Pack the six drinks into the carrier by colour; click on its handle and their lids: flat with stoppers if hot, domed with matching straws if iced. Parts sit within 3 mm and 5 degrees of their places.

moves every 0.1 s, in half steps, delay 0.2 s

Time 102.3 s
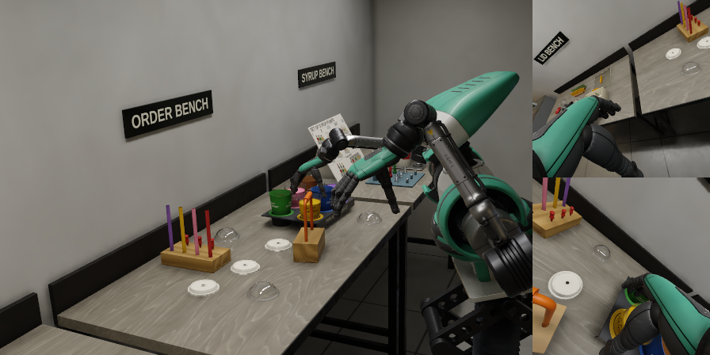C515 R527645745497600499409497542096t515488623i521606624m504606625r487602622l472603603e632614759 L548595543499600500599501489096t515512623i521394624m504394625r487393622l472396602e611612503

Rm501500500l505471453
Rr501498484
Rr500500496l500501490
R500496500t500503501i500497501m500497500r500501496l500500497
R500478494499498498500t500508502i500492502m500491500
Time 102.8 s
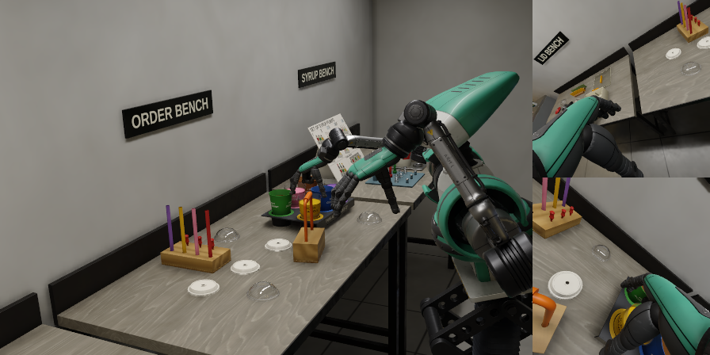C515 R527645745497600499409497542096t515487623i524606624m506607625r490539570l479539562e632614759 L548595543499600500599501489096t515512623i521394624m504394625r487393622l472396602e611612503

R499456484499494498500t500511501i500489501m500488500r500501497
R497440463500492500500t500512501i500488500m500488500
R497434442500490500500t500511500i500490500m500488500
R495432422501486497500t500510500i500490500m500488500e455482495 Le498500501
R494436406501486497500t500511500i500489500m500488500e444476494
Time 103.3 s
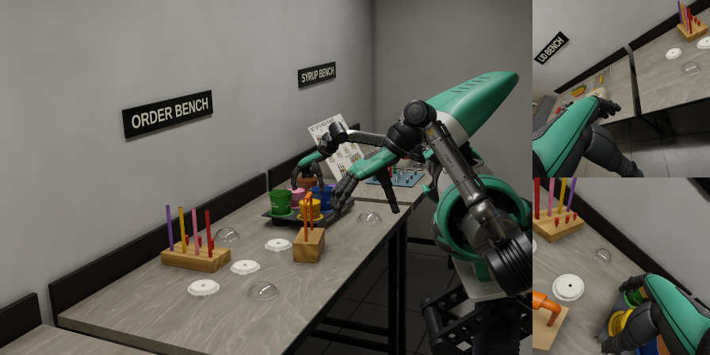C515 R527638742498600499408498539081t515499625i524594626m506595625r490540566l478539560e630613759 L548595543499600500599501489096t515512623i521394624m504394625r487393622l472396602e611612503

R494444393501486497500t500510500i500490500m500489500e438474490
R495456390499486498500t500510500i500495500m500495500e437476486
R495476397499486498500t500502500i500495500m500496500e443480484
R496500411499488498500t500502500e454484487
R497530442499492498500t500502499m500497499e477500493
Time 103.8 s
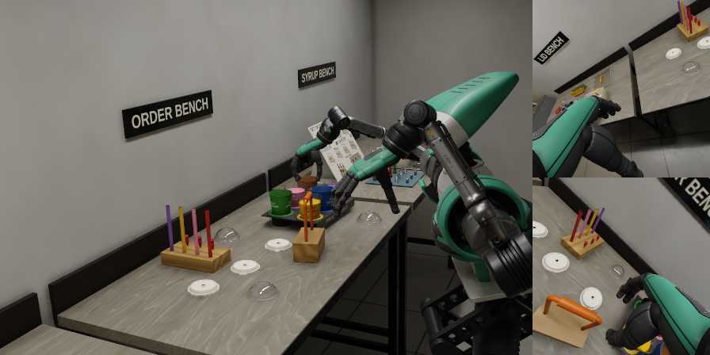C515 R526624718499600500404499528050t515514625i524580626m506578626r490540566l478539560e616608756 L548595543500600500599501489096t515512623i521394624m504394625r487393622l472396602e611612503

R498542473500496500500t501516498i499492499m500492498r500500498l501501498
R500534494t500502500i500498500m500499500r499500500l501500500
Ri500501500m500502501r500500501
Rm500504501r500500501l500500501
hold
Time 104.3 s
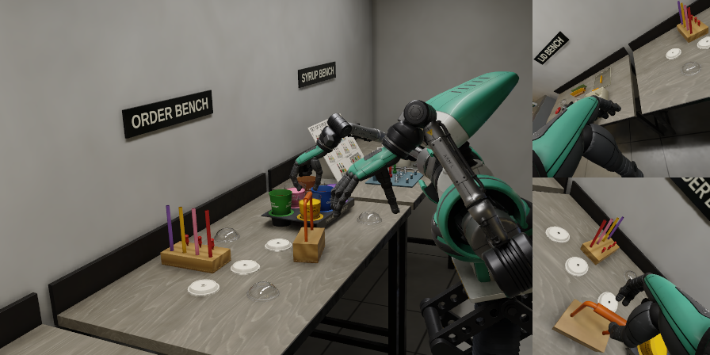C515 R526629706500600500403500523035t515523624i523573625m506573625r490540565l479539559e610608755 L548595543499600500599501489096t515512623i521394624m504394625r487393622l472396602e611612503

hold
R499510503
R499522503
R499528503
R500526500
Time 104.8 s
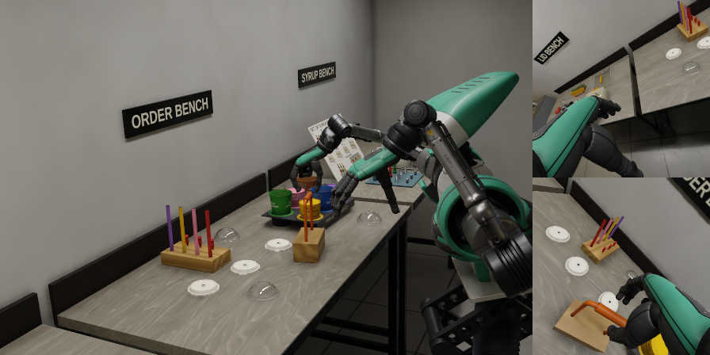C515 R525630706500600500403500523044t515518625i524576626m506576625r490540566l479539560e611608755 L548595543499600500599501489096t515512623i521394624m504394625r487393622l472396602e611612503

R500524500
R500518500
R500510500
hold
hold
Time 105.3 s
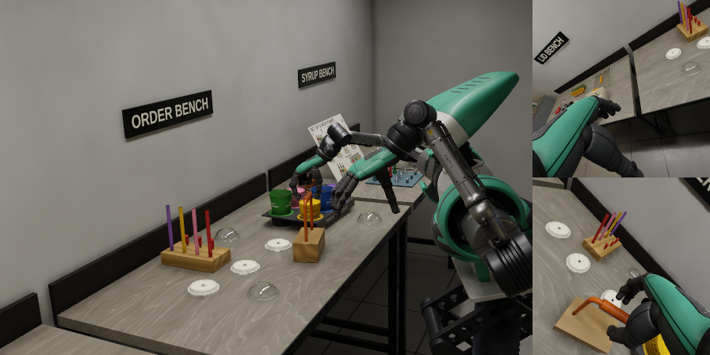C515 R525636706500600500403500523044t515518625i524576626m506576625r490540566l479539560e612610756 L548595543499600500599501489096t515512623i521394624m504394625r487393622l472396602e611612503

hold
Rt500507500i500494500m500494500
Rt500513500i500488500m500489500
Rt500514500i500488500m500488500
Rt500503500i500499500m500499500
Rt501507498i500496499m500497499r500500499l500500499
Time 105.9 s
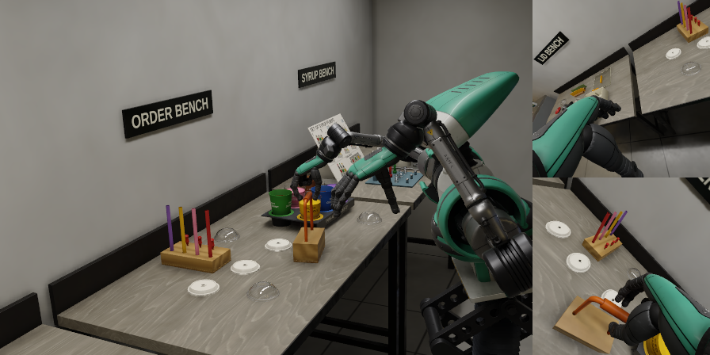C515 R525636706500600500403500523028t515526625i524569626m506569625r490540566l479539560e612610756 L548595543499600500599501489096t515512623i521394624m504394625r487393622l472396602e611612503

Rt500503500i500496500m500496500r500500499l500500499
Rt500505499i500495499m500496499
Rt501509497i499495498m500495498r500500497l500500498
Rt501515494i499493497m500494497l501500497
Rt501514495i499494498r500500497
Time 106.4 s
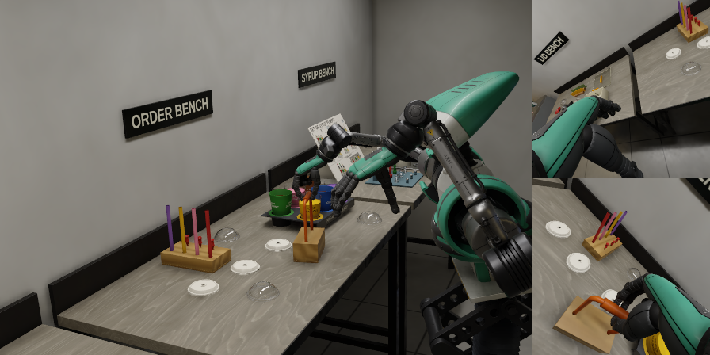C515 R525636706500600500403500523016t515532624i524563625m506563625r490540565l478539559e612610756 L548595543499600500599501489096t515512623i521394624m504394625r487393622l472396602e611612503

Ri499493498m500494498r500500497l501501498
Rl501501498
Rr500500497l500501498
Rl500500498
Rm499494498r500501497l500500498
R500496500
R500480500r500501498l500501498
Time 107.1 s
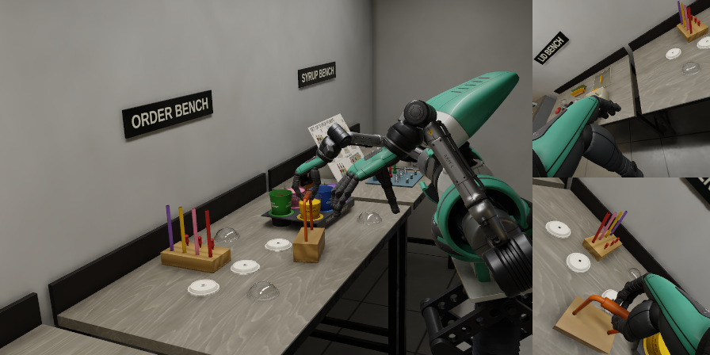C515 R525636706500600500403500523013t515534623i523562624m507563624r490540559l479540554e612610756 L548595543499600500599501489096t515512623i521394624m504394625r487393622l472396602e611612503

R500460500
R500436500r500501498
R500416500
R501400504500502500500
R501390510500504500500r499502499l500501499
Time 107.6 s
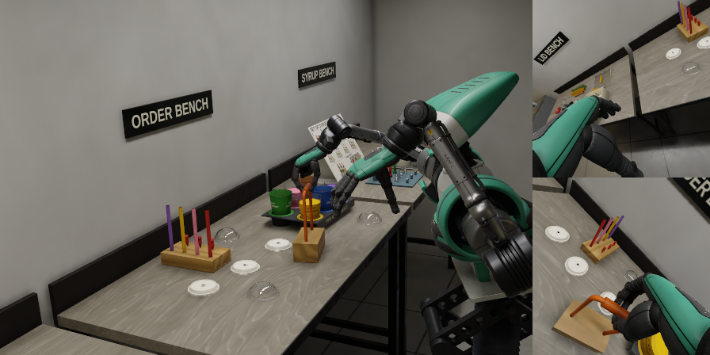C515 R525625706500600500403500523013t515534623i523562624m506562624r490542556l478541552e609607754 L548595543499600500599501489096t515512623i521394624m504394625r487393622l472396602e611612503

R502388527500506500500e481462485
R503392545500506500500e492460488
R505408570500508500500
R506424588500508500500
R507442605500510500500
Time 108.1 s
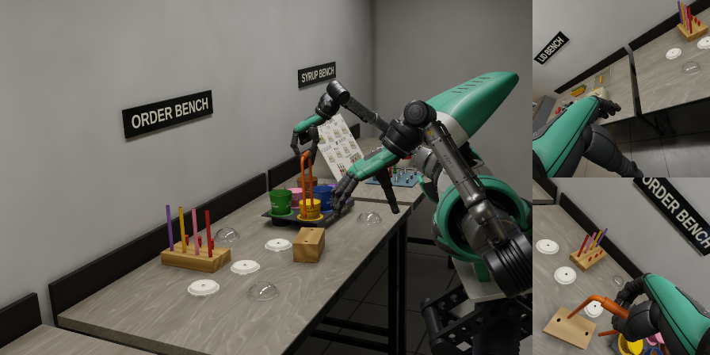C515 R526601712500600500404500527013t515534623i523562624m506562624r490543555l478542551e605600752 L548595543499600500599501489096t515512623i521394624m504394625r487393622l472396602e611612503

R507458611501510502500
R508472615501510502500
R507482617503508501500
R508490619502508499500
R508498619503510501500
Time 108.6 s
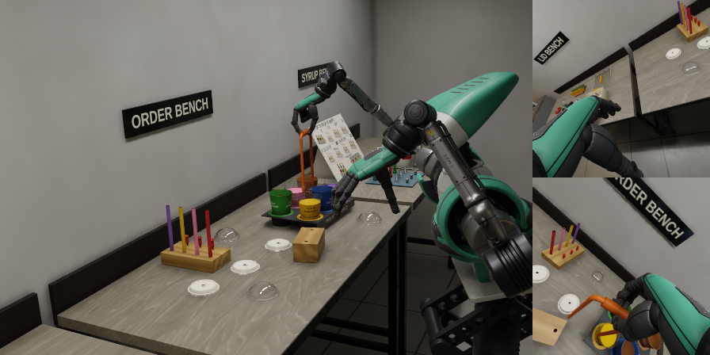C515 R527589742499600499406499535013t515534623i523562624m506562624r490543555l478542551e610598753 L548595543499600500599501489096t515512623i521394624m504394625r487393622l472396602e611612503

R508504619501510502500
R507512617501510502500
R506520615500508500500
R508530613502508499500
R507544609503508501500e514508506
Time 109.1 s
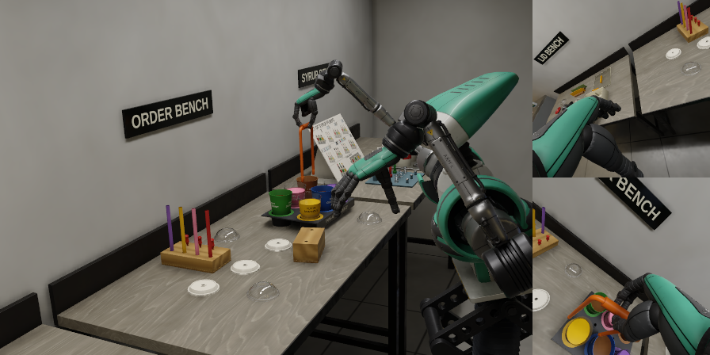C515 R529590769499600499409499541013t515534623i523562624m506562624r490543555l478542551e612599754 L548595543499600500599501489096t515512623i521394624m504394625r487393622l472396602e611612503

R506558601503510501500
R505576584501510502500
R504590568501510502500
R503594545503508501500
R502584527503506501500
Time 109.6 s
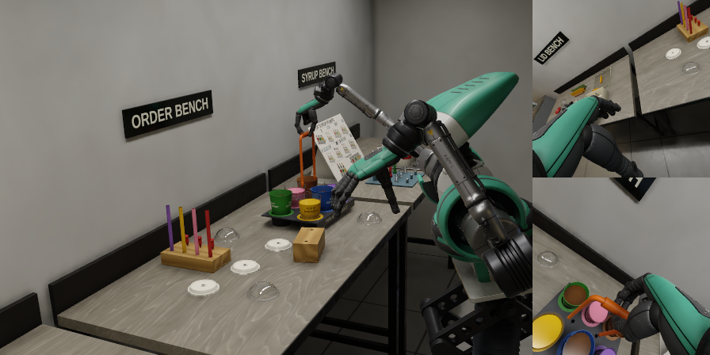C515 R530606795499600500413499549013t515534623i523562624m506562624r490543555l478542551e617604756 L548595543499600500599501489096t515512623i521394624m504394625r487393622l472396602e611612503

R501570510
R501554504500502500500
R500530500
hold
hold
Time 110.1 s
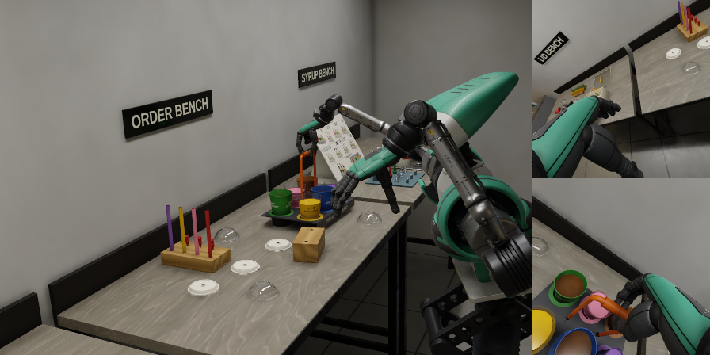C515 R530622799498600501414498552013t515534623i523562624m506562624r490543555l478542551e623610758 L548595543499600500599501489096t515512623i521394624m504394625r487393622l472396602e611612503

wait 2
R499504498503500501500
R497510497504498501500
R499514496
R499512498
R500512500
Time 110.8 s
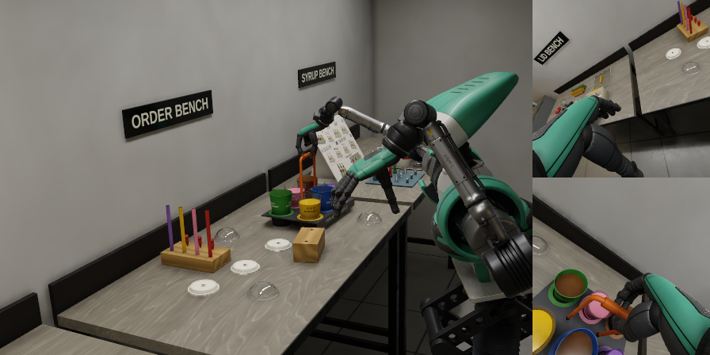C515 R530624799498600502414497551013t515534623i523562624m506562624r490543555l478542551e624610758 L548595543499600500599501489096t515512623i521394624m504394625r487393622l472396602e611612503

R500514500
R500514500
R500510500
R500506500
hold
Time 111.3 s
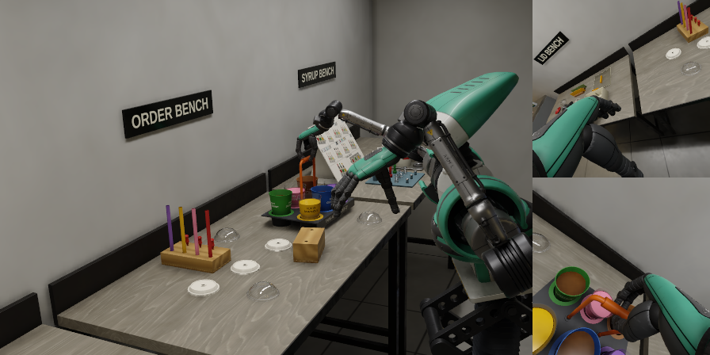C515 R530628799498600502414497551013t515534623i523562624m506562624r490543555l478542551e625611758 L548595543499600500599501489096t515512623i521394624m504394625r487393622l472396602e611612503

hold
hold
R502506499
R502512499
R500516500
R500516500
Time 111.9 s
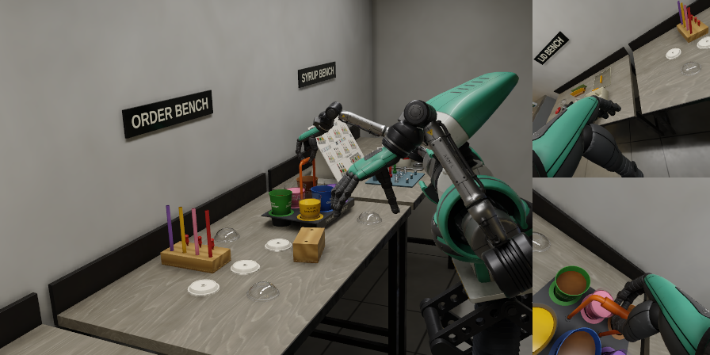C515 R530628799498600502414497551013t515534623i523562624m506562624r490543555l478542551e626612758 L548595543499600500599501489096t515512623i521394624m504394625r487393622l472396602e611612503

R500512500
R500508500
R500504500
hold
hold
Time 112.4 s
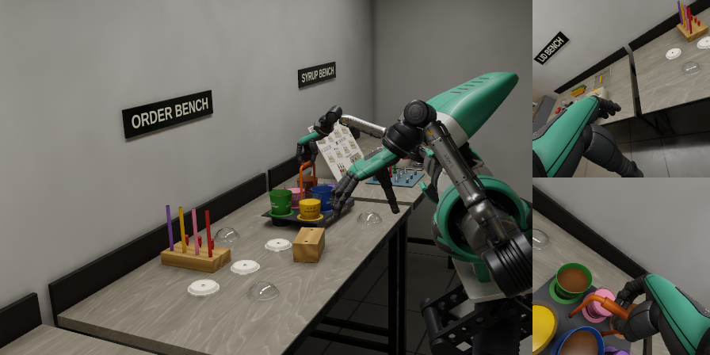C515 R530632799498600502414497551013t515534623i523562624m506562624r490543555l478542551e627612758 L548595543499600500599501489096t515512623i521394624m504394625r487393622l472396602e611612503

hold
Rt500507498i500497499m500497499
Rt499500500i500499500m500499500
Rt500499500i500501500m500501500
Rt500498500i500502500m500502500
Rt500498500i500503500m500503500
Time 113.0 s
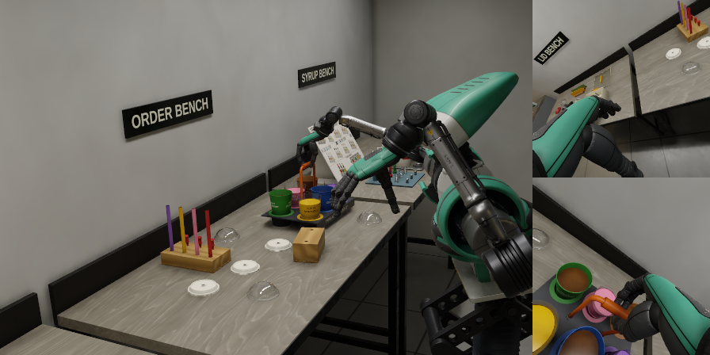C515 R530632799498600502414497551015t515533624i524563625m506563625r490543555l478542551e627612758 L548595543499600500599501489096t515512623i521394624m504394625r487393622l472396602e611612503

Rt500498500i500503500m500503500
Rt500490500i500509500m500508500r500498504l500498503
Rt500484501i500514501m500513501l500499503
Ri500511501r500498507l501497504
Ri500507500m500507500r500500504l501499505
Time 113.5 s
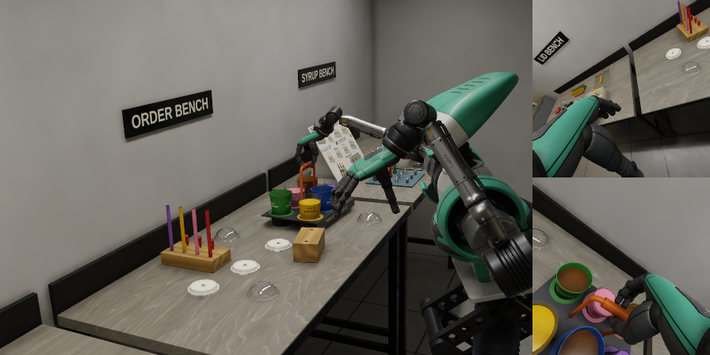C515 R530632799498600502414497551033t515524624i524572625m506572625r490542558l478541553e627612758 L548595543499600500599501489096t515512623i521394624m504394625r487393622l472396602e611612503

Rt500496500i500502500r500500504l500500503
Rl500500503
Rm500501500r500500502
Rr500500502
R500502492l501500501
R495506478r500499501l501500501
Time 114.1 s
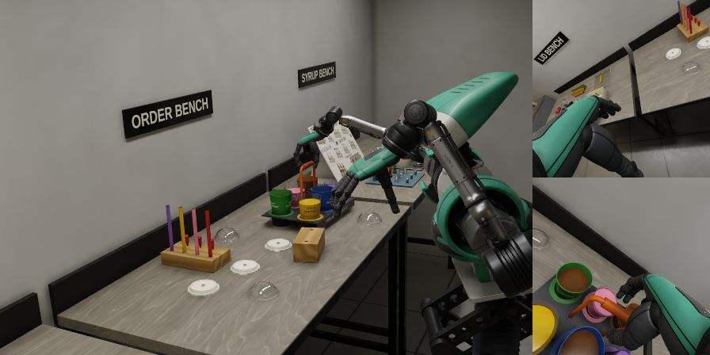C515 R530632799498600502414497551050t515515624i524579625m506579625r490541564l478539558e627612758 L548595543499600500599501489096t515512623i521394624m504394625r487393622l472396602e611612503

R492512469r500499501
R494518466l500500501
R496522474
R498526488
R499528498
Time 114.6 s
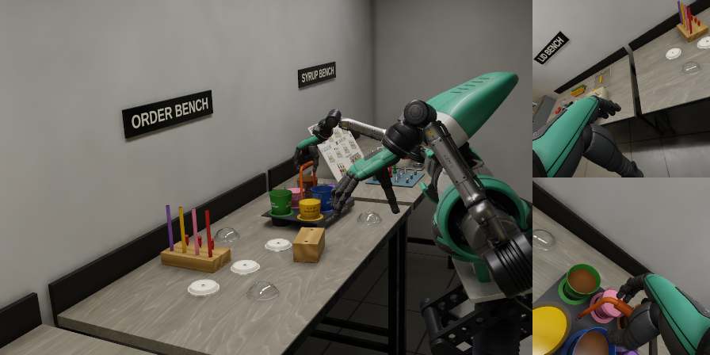C515 R528636792498600503414497551050t515515624i524579625m506579625r490540566l478539559e629613759 L548595543499600500599501489096t515512623i521394624m504394625r487393622l472396602e611612503

R501526502
R502528499
R501534502r500500502
R501538502
R501544502
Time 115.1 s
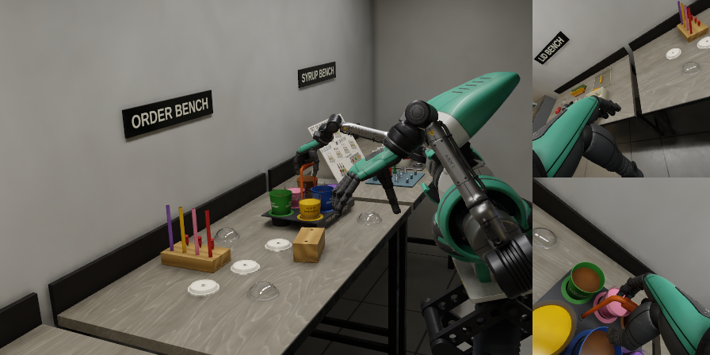C515 R528639792496600504414495551050t515515624i524579625m506579625r490541564l478539560e630614759 L549595543499600500599501489096t515512623i521394624m504394625r487393622l472396602e611612503

R501546502
R501546502
hold
Rr500499504
hold
R500542500
R500524500r500499505
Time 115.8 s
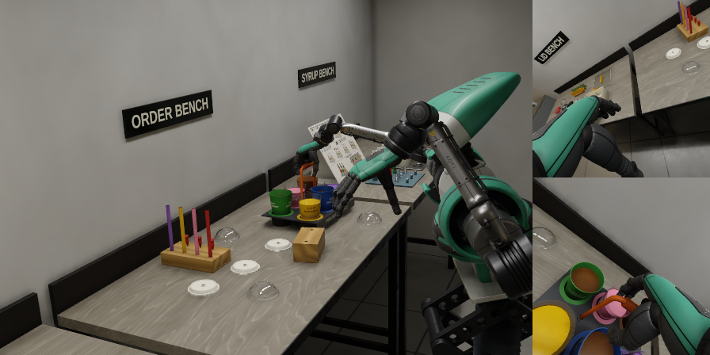C515 R528639792496600506414493550050t515515624i524579625m506579625r490541563l478539560e631614759 L549596542499600501599501489096t515512623i521394624m504394625r487393622l472396602e611612503

R501500502
R501468502r500498505
R497436497
R488416476496502501500r501500500
R479424452498504501500r500501497
R464460425500506500500e468484497
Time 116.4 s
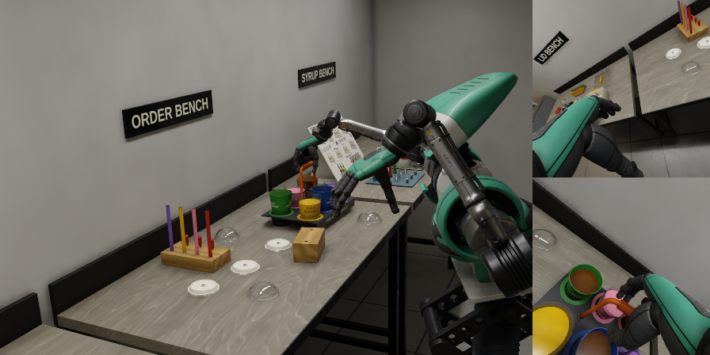C515 R528631792498600503414497551050t515515624i524579625m506579625r490539569l478539560e626612758 L548595544500600500599500489096t515512623i521394624m504394625r487393622l472396602e611612503

R453496408500508500500e470488497
R448520399499510498500e467490495
R448528399499510498500
R448528399500508500500
R450532398498508501500
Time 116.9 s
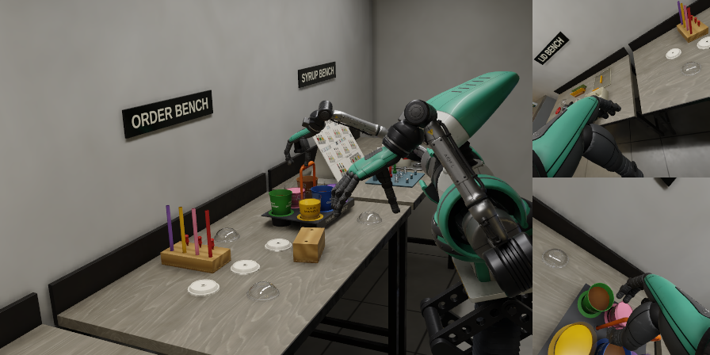C515 R519625774498600502417497556050t515515624i524579625m506579625r490540566l478539560e620610757 L548595543499600500599501489096t515512623i521394624m504394625r487393622l472396602e611612503

R450536400497508499500
R451536402497510499500
R448538401499510498500
R448536401500508500500
R451538402500508500500
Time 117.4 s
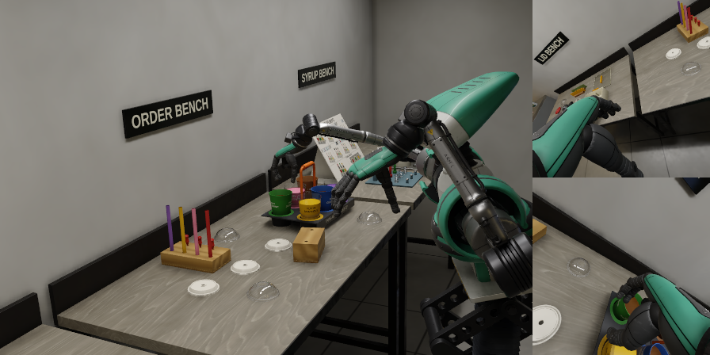C515 R507633748499600501422498562050t515515624i524579625m506579625r490540566l478539560e606609754 L548595543499600500599501489096t515512623i521394624m504394625r487393622l472396602e611612503

R451538404500508500500e433498460
R451542402500510500500e431496452
R451540402498510501500e429502447
R453542402498508501500
R451544404500508500500
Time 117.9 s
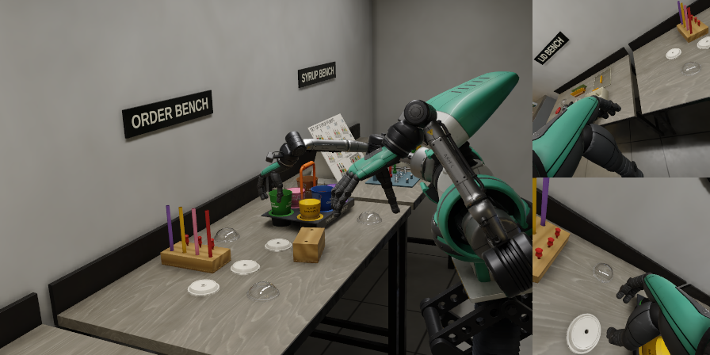C515 R494643724499600501427499568050t515515624i524579625m506579625r490540566l478539560e589609744 L548595543499600500599501489096t515512623i521394624m504394625r487393622l472396602e611612503

R452544406500508500500
R452548406500510500500
R455550407498510501500
R455554409498508501500
R461556420501506502500
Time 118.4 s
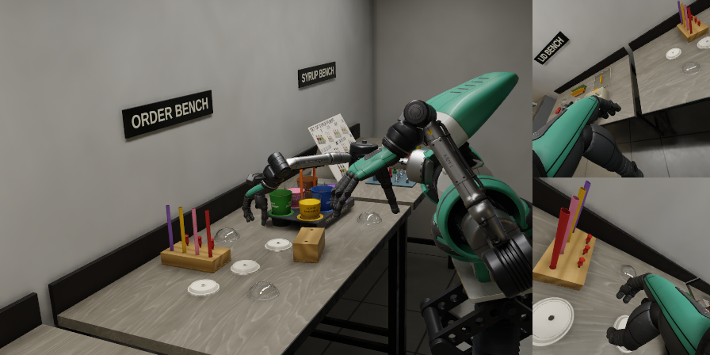C515 R482654699500600501432500574050t515515624i524579625m506579625r490540566l478539560e572612727 L548595543499600500599501489096t515512623i521394624m504394625r487393622l472396602e611612503

R467556435501506502500
R479554458
R490550480
R496532495
hold
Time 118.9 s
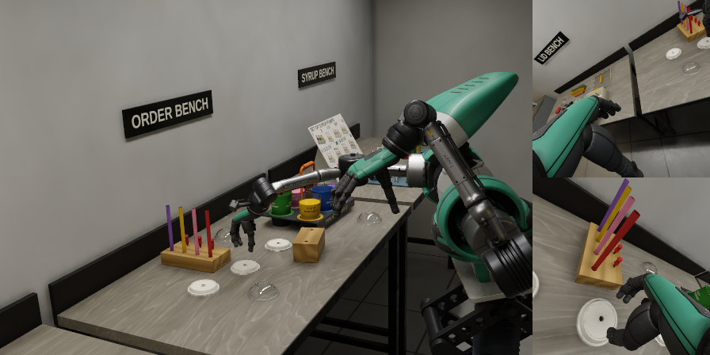C515 R473668681500600500437500578050t515515624i524579625m506579625r490540566l478539560e562618707 L548595543499600500599501489096t515512623i521394624m504394625r487393622l472396602e611612503

hold
R503498501500502500500
hold
hold
Rt500499500i500502500m500499500
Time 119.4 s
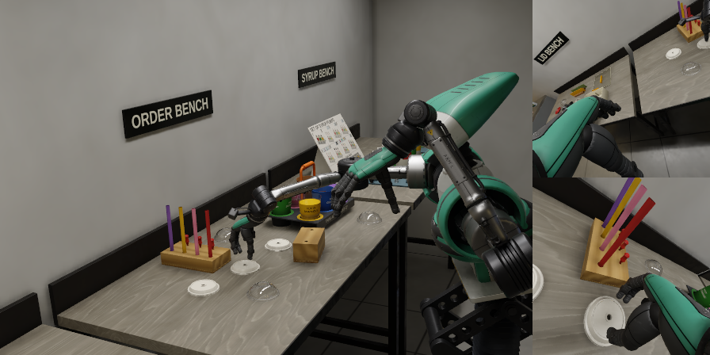C515 R473672680500600500438500578050t515515624i524579625m506579625r490540566l478539560e562619706 L548595543499600500599501489096t515512623i521394624m504394625r487393622l472396602e611612503

Rt500493501i498508501m499490497
Rt500484501i495517501m499472479
Rt500478499i494521499m500466459
R500500500t501480498i494518497m500477460
Ri496510497m501491473
Rt500494499m501499488
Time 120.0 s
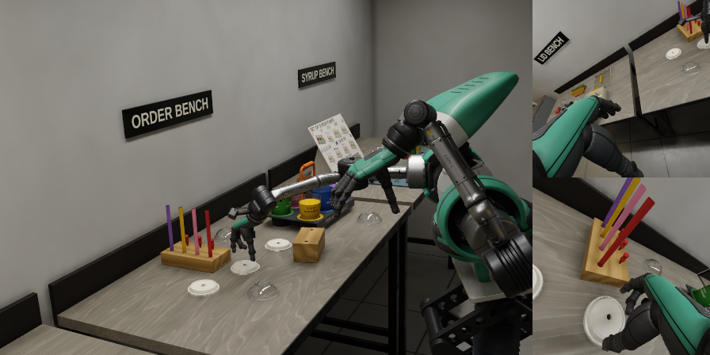C515 R473672680500600500438500578061t515497625i519599626m505547596r490540566l478539560e562619706 L548595543499600500599501489096t515512623i521394624m504394625r487393622l472396602e611612503

Rm501499493
Rm500500496
hold
R500500500
R504510499
R506522498
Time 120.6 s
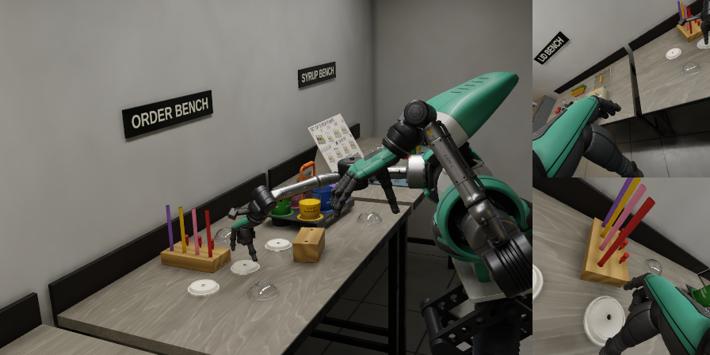C515 R473673680500600500438500578072t515488623i516605624m506544575r490540566l478539560e562619706 L548595543499600500599501489096t515512623i521394624m504394625r487393622l472396602e611612503

R504532499
R502534499
R502534499
R500530500
R500526500
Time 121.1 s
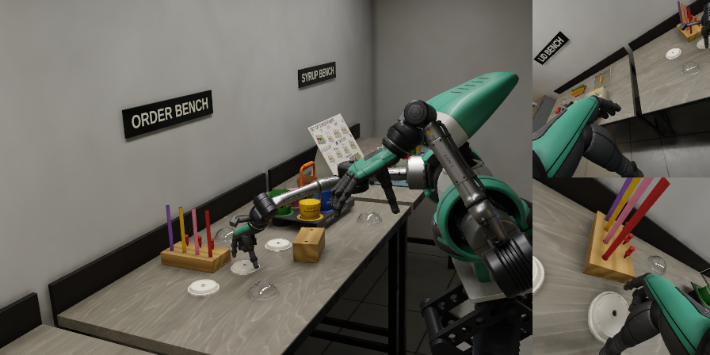C515 R473680680500600500438500578072t515488623i516605624m506544575r490540566l478539560e562623706 L548595543499600500599501489096t515512623i521394624m504394625r487393622l472396602e611612503

R500522500
R500512500
hold
hold
hold
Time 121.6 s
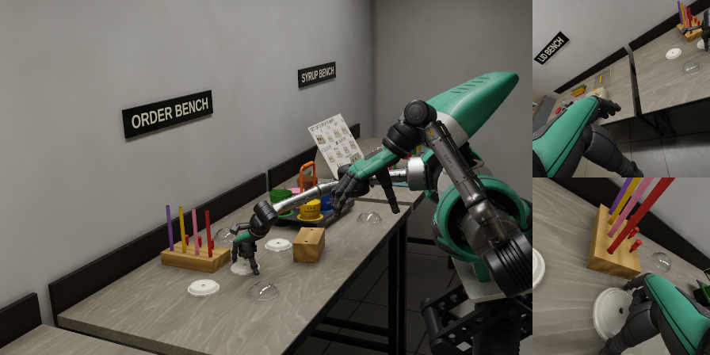C515 R473684680500600500438500578072t515487623i515606624m506544575r490540566l478539560e562624705 L548595543499600500599501489096t515512623i521394624m504394625r487393622l472396602e611612503

hold
hold
Rt501501500
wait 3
Ri500499500
Rt501501500i500497500
Ri500496501
R502502499i500495502
Rt501499499i500494502
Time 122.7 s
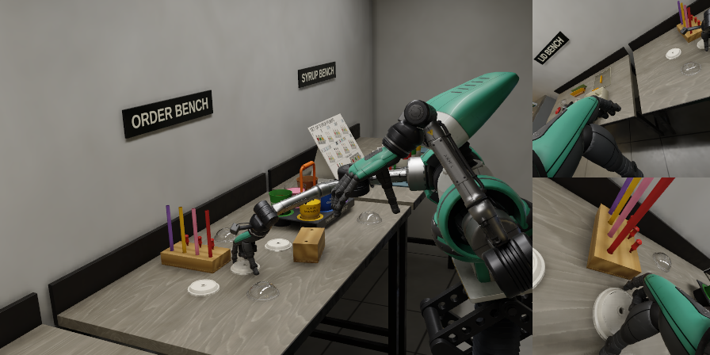C515 R473684680500600500438500578072t515488622i515605623m506544575r490540566l478539560e562624705 L548595543499600500599501489096t515512623i521394624m504394625r487393622l472396602e611612503

Rt500496498i500493502
Ri500492502
Rt500498500i500492502
Rt500502502i500492502
Ri500491502
Rt500502502
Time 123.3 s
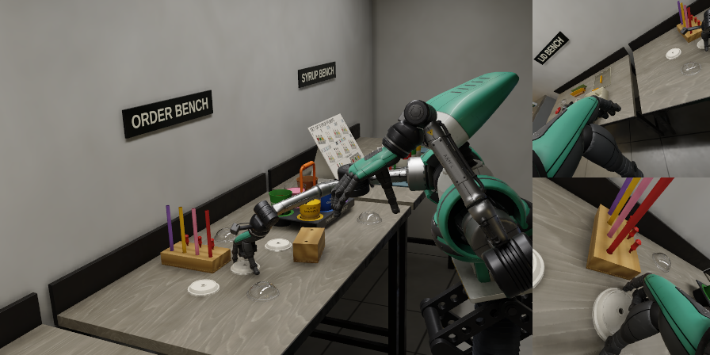C515 R473684680499600500438499578073t515485621i515602625m506544575r490540566l478539560e562624705 L548595543499600500599501489096t515512623i521394624m504394625r487393622l472396602e611612503

Rt500502501i500492502
Ri500492502
Rt500502501
hold
Rt500503501i501493501
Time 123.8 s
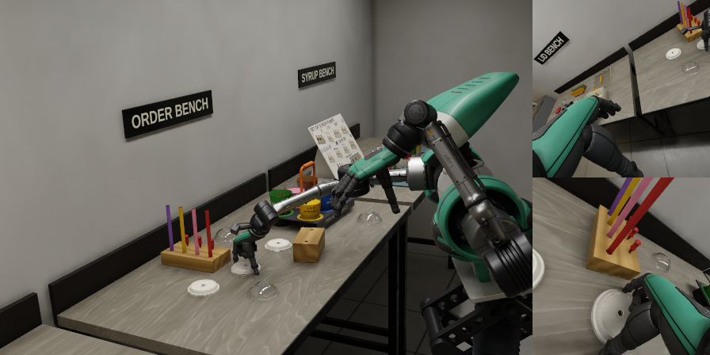C515 R473684680499600501438499578069t515487623i515598626m506544575r490540566l478539560e562624705 L548595543499600500599501489096t515512623i521394624m504394625r487393622l472396602e611612503

hold
Ri501494501
Rt500506501i500492501
Ri500495500
Rt500504501
Rt500504501i500499500
Rt500507502i500495501m500500498r500500498l501500499
Rm500500497r500500497l501500497
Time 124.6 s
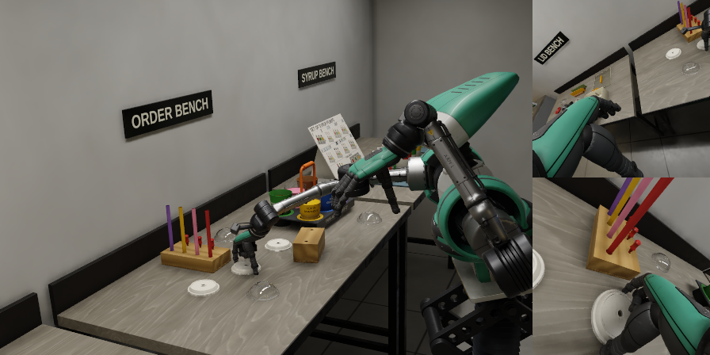C515 R473683680499600500438499578065t515491623i515597625m506544575r490540566l478539560e562624705 L548595543499600500599501489096t515512623i521394624m504394625r487393622l472396602e611612503

Rt500507501i500494501m500500497
Rm500500497r500500497
Rm500500497l500501498
hold
Ri500493501m500500498r500501498
